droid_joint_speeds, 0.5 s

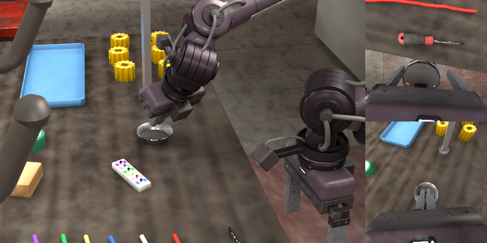R joints 33 41 -41 67 -48 -71 143, 557 -448 48, 18 -57 -80, -96 -30 -1, 3. L joints 11 -7 -35 87 3 -100 33, 441 -29 78, 0 0 -100, 0 -100 0, 110. Torso joints 771. Camera 816 561 644, -26 -83 -50, -96 29 1

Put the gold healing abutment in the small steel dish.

[0.01, 0.00, -0.08, -0.02, 0.08, -0.02, -0.02, 1.00, 0.00, 0.00, 0.00, 0.00, 0.00, 0.00, 0.00, 0.00, 0.000]
